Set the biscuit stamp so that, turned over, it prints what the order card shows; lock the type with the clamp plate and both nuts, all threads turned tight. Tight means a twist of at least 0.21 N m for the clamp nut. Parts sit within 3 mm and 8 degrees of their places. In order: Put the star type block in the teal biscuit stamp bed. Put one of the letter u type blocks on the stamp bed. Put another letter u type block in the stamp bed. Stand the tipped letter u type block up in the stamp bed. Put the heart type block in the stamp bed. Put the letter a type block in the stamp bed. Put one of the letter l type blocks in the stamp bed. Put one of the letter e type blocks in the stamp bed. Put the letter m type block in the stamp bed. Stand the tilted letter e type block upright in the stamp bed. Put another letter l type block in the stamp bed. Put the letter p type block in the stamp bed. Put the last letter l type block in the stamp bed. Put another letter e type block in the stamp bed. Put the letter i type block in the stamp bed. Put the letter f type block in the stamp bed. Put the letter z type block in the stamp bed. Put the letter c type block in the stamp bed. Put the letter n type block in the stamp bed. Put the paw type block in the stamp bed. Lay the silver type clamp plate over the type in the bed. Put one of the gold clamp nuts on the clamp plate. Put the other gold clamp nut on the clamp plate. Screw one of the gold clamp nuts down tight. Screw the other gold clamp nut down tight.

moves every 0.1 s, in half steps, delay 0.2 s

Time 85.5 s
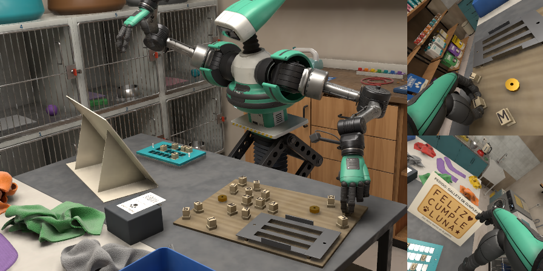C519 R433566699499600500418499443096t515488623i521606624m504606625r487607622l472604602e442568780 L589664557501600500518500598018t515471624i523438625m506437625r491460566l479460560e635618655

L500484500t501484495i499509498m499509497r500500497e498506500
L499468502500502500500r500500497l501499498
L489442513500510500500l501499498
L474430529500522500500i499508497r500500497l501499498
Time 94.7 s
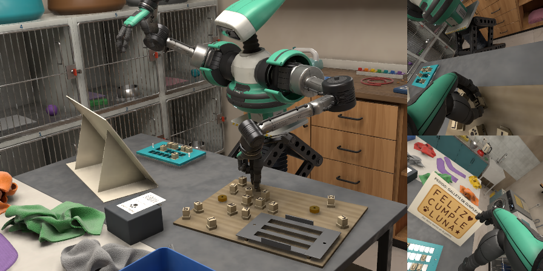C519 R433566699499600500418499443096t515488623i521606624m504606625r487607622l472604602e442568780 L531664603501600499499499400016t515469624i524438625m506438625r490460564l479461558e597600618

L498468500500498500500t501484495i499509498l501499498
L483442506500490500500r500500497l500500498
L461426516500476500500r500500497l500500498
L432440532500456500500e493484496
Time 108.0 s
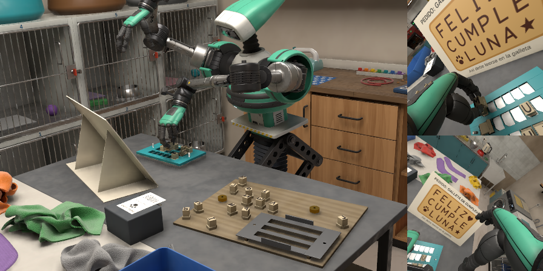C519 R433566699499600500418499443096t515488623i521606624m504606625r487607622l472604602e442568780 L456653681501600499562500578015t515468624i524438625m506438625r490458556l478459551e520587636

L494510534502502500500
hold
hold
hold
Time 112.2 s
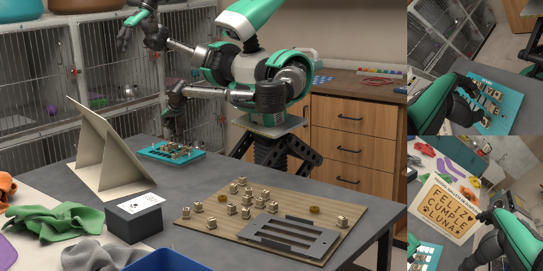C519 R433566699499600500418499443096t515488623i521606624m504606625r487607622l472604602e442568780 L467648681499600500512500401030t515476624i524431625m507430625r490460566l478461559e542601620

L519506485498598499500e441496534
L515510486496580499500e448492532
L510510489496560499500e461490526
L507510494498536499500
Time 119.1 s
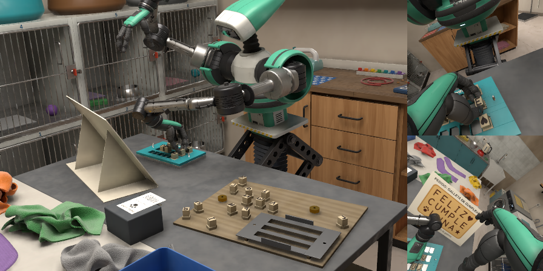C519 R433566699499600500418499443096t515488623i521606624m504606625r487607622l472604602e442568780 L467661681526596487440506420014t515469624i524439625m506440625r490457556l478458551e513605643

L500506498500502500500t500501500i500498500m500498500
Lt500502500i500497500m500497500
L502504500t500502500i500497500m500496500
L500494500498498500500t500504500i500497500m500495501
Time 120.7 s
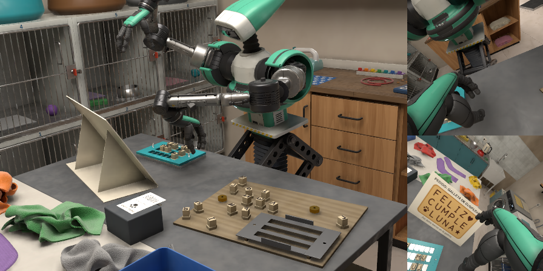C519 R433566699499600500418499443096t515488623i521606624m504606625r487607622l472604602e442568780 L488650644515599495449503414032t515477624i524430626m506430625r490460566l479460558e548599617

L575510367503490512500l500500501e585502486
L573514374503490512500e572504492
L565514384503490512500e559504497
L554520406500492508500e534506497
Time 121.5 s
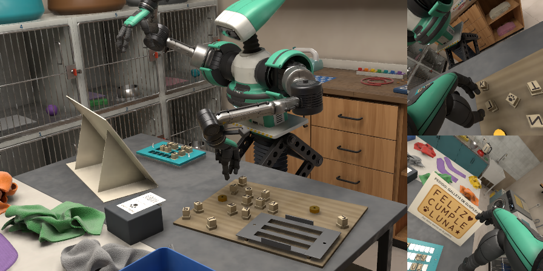C519 R433566699499600500418499443096t515488623i521606624m504606625r487607622l472604602e442568780 L512656600500600500460500408032t515477624i524430626m506430625r490460566l479461560e572601614

L498500500500500500500
hold
hold
L501518506500502500500
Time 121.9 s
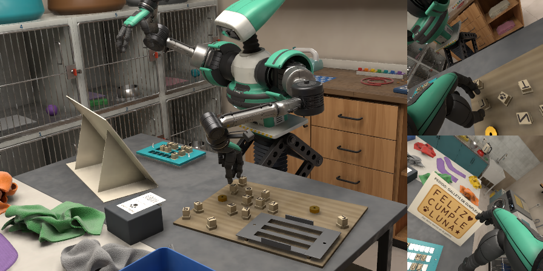C519 R433566699499600500418499443096t515488623i521606624m504606625r487607622l472604602e442568780 L513656598500600500460500408032t515477624i524430626m506430625r490460566l479461560e572601614

L501534510500504498500t500498500i499502500m500502500
L502542508t500495499i499504499l500500499
L499532504t500498500i500503500l500501500
L500520500t499494500i500506500m500507500
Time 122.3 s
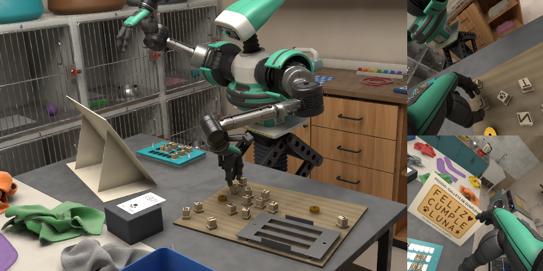C519 R433566699499600500418499443096t515488623i521606624m504606625r487607622l472604602e442568780 L513661600501600500459500409030t516476624i524431626m506431625r490460566l479461560e571602614

L500506500t499491500m500505500
Lt500496500i500506500m500505500
Lt500499500i500506500m500505500
Lt501496499i499504499m500504499
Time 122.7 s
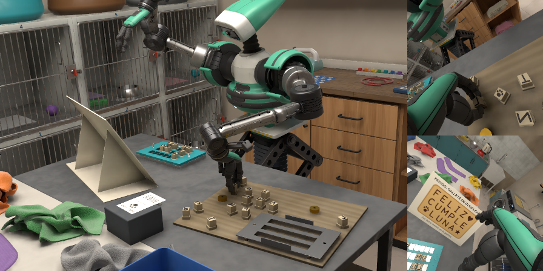C519 R433566699499600500418499443096t515488623i521606624m504606625r487607622l472604602e442568780 L513664600501600500459501409018t515469624i524436626m506436625r490460566l478461560e571603614

Lt501487496i499505497m500505497r500500497l501499498
Lt502481494i499506497m500506497l501499497
L500496500r500500497
L500484500i499508498m499508497r500500497l501500497
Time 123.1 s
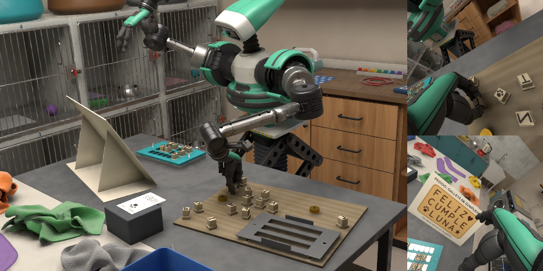C519 R433566699499600500418499443096t515488623i521606624m504606625r487607622l472604602e442568780 L513664600501600500459500409016t515469624i524439625m506438625r490460564l479461559e571603614

L499468502500498500500r500500497
L489442515500486500500l500500498
L477424531500472500500r500500497l500500498e515476500
L459438556500448500500e521480501
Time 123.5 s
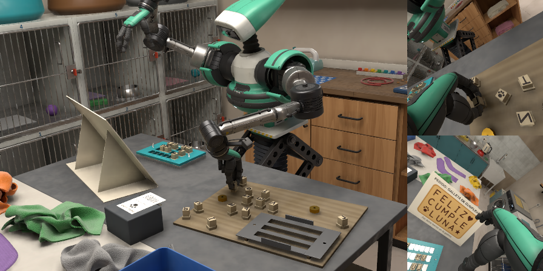C519 R433566699499600500418499443096t515488623i521606624m504606625r487607622l472604602e442568780 L513660600501600500460500408015t515468624i524438625m506438625r490460561l479461555e572602614

L442468579500426500500r500499497l500499498e532490502
L426488599500406500500e542498504
L417494610500394502500e547500505
L415494613502390501500r500499499l500499499e545498505
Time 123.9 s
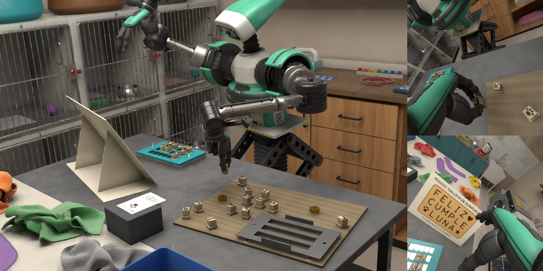C519 R433565699499600500418499443096t515488623i521606624m504606625r487607622l472604602e442568780 L503650612501600499499499400015t515468624i524438625m506438625r490459558l479460553e577599614

L417496610502392501500
L425500600500402502500
L432500590501414504500r499499499l500499499
L438500582499422504500
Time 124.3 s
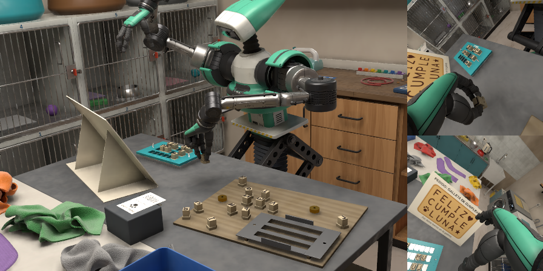C519 R433566699499600500418499443096t515488623i521606624m504606625r487607622l472604602e442568780 L487649634502600500567498425015t515468624i524438625m506438625r490458557l478459552e582598614

L440502581501426504500
L442504579500428502500
L443504577500428502500
L440504579499424502500
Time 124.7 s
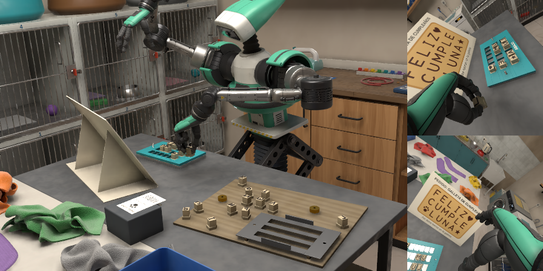C519 R433565699499600500418499443096t515488623i521606624m504606625r487607622l472604602e442568780 L475649651501600500596499470015t515468624i524438625m506438625r490458556l478458551e574596614

L433506585499418502500
L428506591499412502500
L427510593499410502500e316494578
L429514593498412500500e327500598
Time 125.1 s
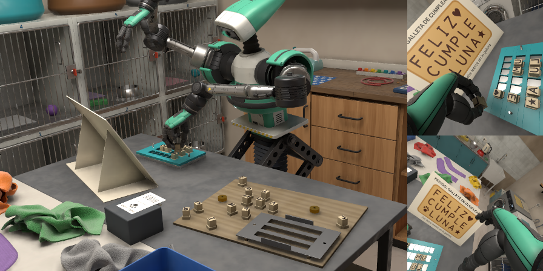C519 R433566699499600500418499443096t515488623i521606624m504606625r487607622l472604602e442568780 L462651667501600501597499524015t515468624i524438625m506438625r490458556l478458551e547594618

L443518577498428500500e364508597
L461518556498448500500
L480512528498472500500
hold
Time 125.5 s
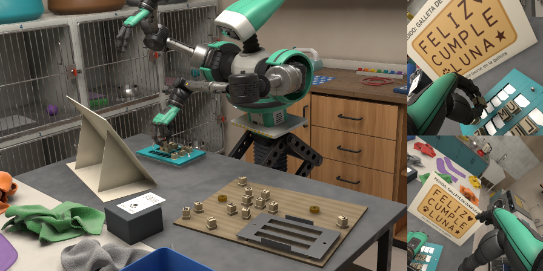C519 R433566699499600500418499443096t515488623i521606624m504606625r487607622l472604602e442568780 L450653682501600500574499568015t515468624i524438625m506438625r490458556l478458551e523594633

hold
hold
hold
L500510500500498502500
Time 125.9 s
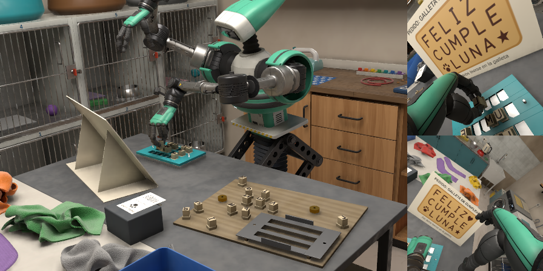C519 R433565699499600500418499443096t515488623i521606624m504606625r487607622l472604602e442568780 L448655685500600500565500576015t515468624i524438625m506438625r490458556l478458551e517596638

L500520498499496502500
L500528498
L500526500
L500522500
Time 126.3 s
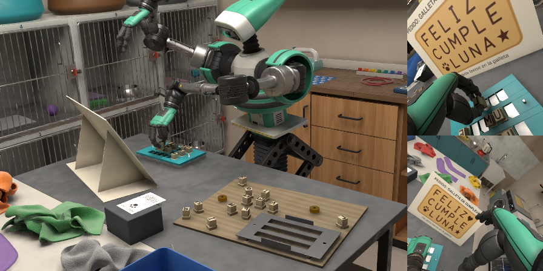C519 R433566699499600500418499443096t515488623i521606624m504606625r487607622l472604602e442568780 L448657685499600499564501577015t515468624i524438625m506438625r490458556l478458551e516598639

L500516500
L500510500
hold
hold
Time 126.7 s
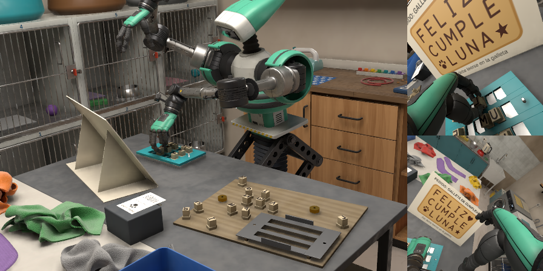C519 R433566699499600500418499443096t515488623i521606624m504606625r487607622l472604602e442568780 L448661685499600499563501577015t515468624i524438625m506438625r490458556l478458551e516600639

hold
L500502502t501492498i499505499m500504499
L500504500t500501500i500501500m500501500
L500504500500502500500i500499500m500499500
Lt500501500i500498500m500498500
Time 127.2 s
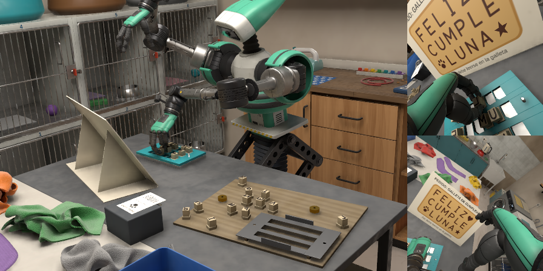C519 R433566699499600500418499443096t515488623i521606624m504606625r487607622l472604602e442568780 L448662685499600499563501577016t515469624i524438626m506438626r490458556l478458551e516600639

L502498501t500501500i500497500m500497500
L502494501500498500500t500503500i500497500m500497500
L500482500
L501468496
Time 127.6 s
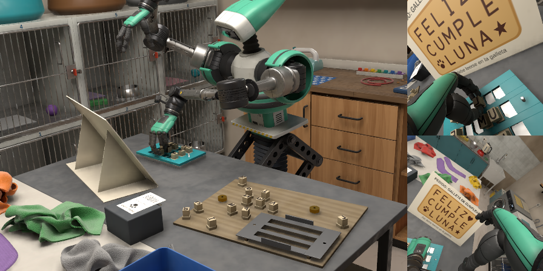C519 R433566699499600500418499443096t515488623i521606624m504606625r487607622l472604602e442568780 L448662685499600499564501577020t515470624i524435626m506435626r490458556l478458551e516600639

L504448483500498500500t500504500i500496500m500496500r500500503l501502502e515470486
L511440462500494500500r500501504l500501503e525464477
L517452431500490500500r501503504l501502505
L525476403500486500500r500501505l500501503
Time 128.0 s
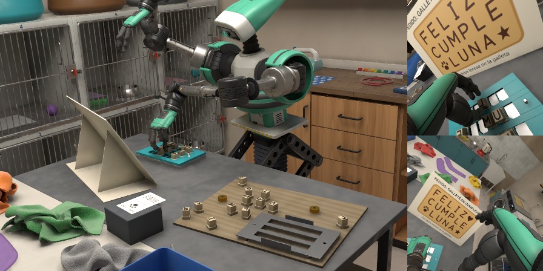C519 R433566699499600500418499443096t515488623i521606624m504606625r487607622l472604602e442568780 L448655683499600499563501578027t514474624i524432626m506432626r490458558l478459552e519595636

L530490377500482500500r500500504
L534494361500480500500m501500500r500500504l501501503e584496441
L536496352502480500500r500500502e591492446
L536496352500480500500r500500502
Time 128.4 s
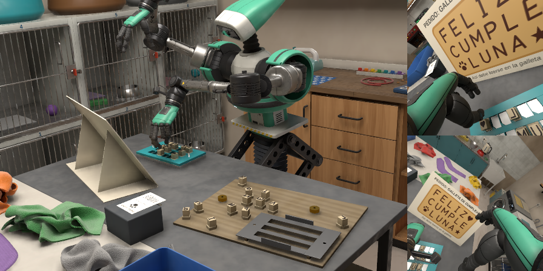C519 R433566699499600500418499443096t515488623i521606624m504606625r487607622l472604602e442568780 L453650662499600499554501584031t514476624i524430626m506430626r490459563l478460556e533594625

L536500352500480498500l500500502
L535502355500480498500r500500501
L535504355500478500500e571506478
L537504354500478500500e560500485
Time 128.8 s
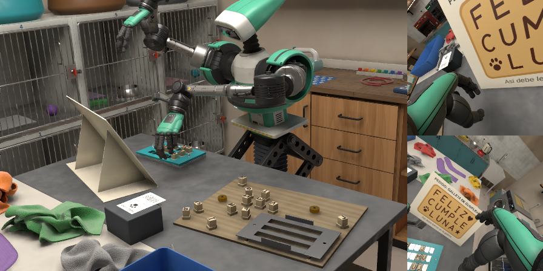C519 R433566699499600500418499443096t515488623i521606624m504606625r487607622l472604602e442568780 L460650633500600500542500591031t514476624i524430626m507430626r490460566l479461559e550595617

L536506352500478500500e551502489
L536506352500480500500e544502493
L537510354498480500500
L535510355498480500500
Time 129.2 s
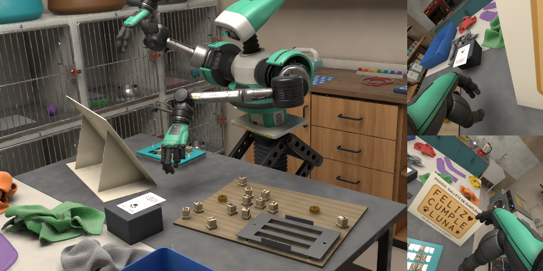C519 R433565699499600500418499443096t515488623i521606624m504606625r487607622l472604602e442568780 L468651603500600501528499596031t514476624i524430626m507430626r490460566l478461560e560595615

L532514366500480500500
L529514379500482500500
L522516410498486500500
L515516438498492500500
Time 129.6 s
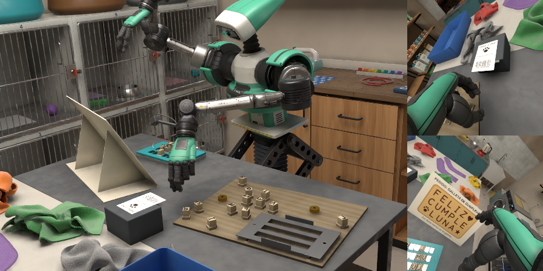C519 R433566699499600500418499443096t515488623i521606624m504606625r487607622l472604602e442568780 L475653575500600501515499599031t514476624i524430626m507430626r490460566l478461560e562597614

L507510469498496500500e494498501
hold
hold
hold
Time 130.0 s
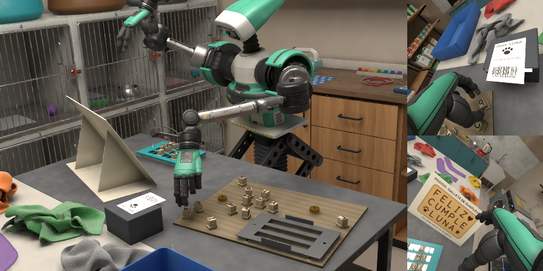C519 R433566699499600500418499443096t515488623i521606624m504606625r487607622l472604602e442568780 L478656563500600501509499600031t514476624i524430626m507430626r490460566l478461560e561598614

L498500500
hold
hold
L504518499
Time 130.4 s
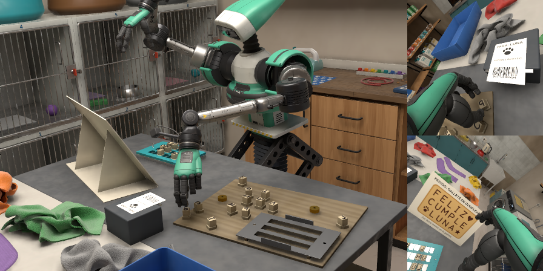C519 R433566699499600500418499443096t515488623i521606624m504606625r487607622l472604602e442568780 L477656563500600500509500600031t514476624i524430626m507430626r490460566l478461560e561598614

L506534499500498500500t501499501i500501500m500501500
L505542497t501496499i499504499m500503499l500500499
L501532498t501498500i500504500m500503500l501500500
L500520500t500494500i500506500m500508500
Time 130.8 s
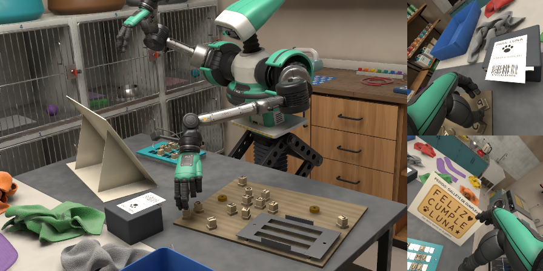C519 R433566699499600500418499443096t515488623i521606624m504606625r487607622l472604602e442568780 L478661563500600501508499600030t515476625i524431626m507431626r490460566l478461560e561600614

Lt500492500m500505500
Lt500496500i500506500m500506500
Lt500501500i500503500m500502500
Lt500495498i499504498m499504498r500500499l500500499
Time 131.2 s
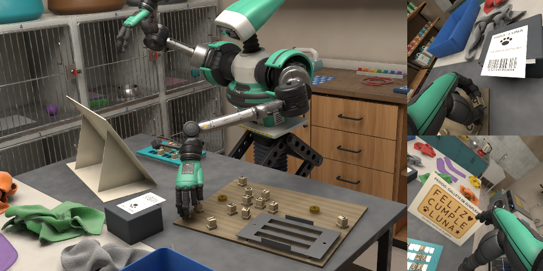C519 R433566699499600500418499443096t515488623i521606624m504606625r487607622l472604602e442568780 L478664563500600500508500600018t515469624i524436626m507437626r490460566l479461559e560601615

Lt501487496i499505498m499506497r500500497l500500498
Lt502481494i499507497m499507496l500500497
L502496500t502483495i499507498r500500497
L502484500m500507497r500500497l501499497
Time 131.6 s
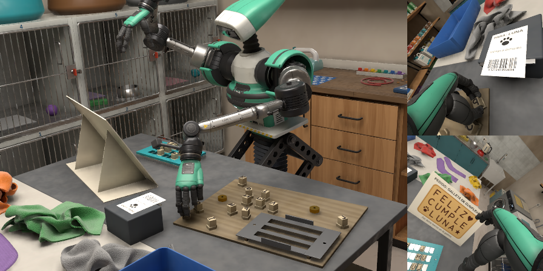C519 R433566699499600500418499443096t515488623i521606624m504606625r487607622l472604602e442568780 L478664563500600500508500600016t515469624i524438625m506439625r490460564l479461558e560601615

L501466504t501487496m500506498r500500497
L497440519500502500500t501490497i499506498m500505498r500500497l501499498
L494426541500506500500r500500497l500500498
L489440571500510500500m500505498l500500498e520472499
